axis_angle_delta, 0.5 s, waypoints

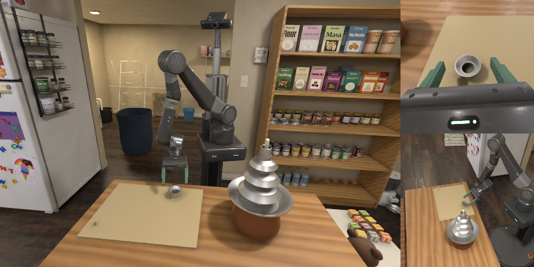R 417 -306 62, 87 -7 -50, -7 -100 0, 87. Base. Camera 1148 -330 565, -92 16 -35, 16 99 3

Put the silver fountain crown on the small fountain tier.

position: 2.3 -0.1 -2.2; rotation: -0.49 -0.61 -0.63 0.1; gripper: 8.2
base: 0.0 0.0 0.0
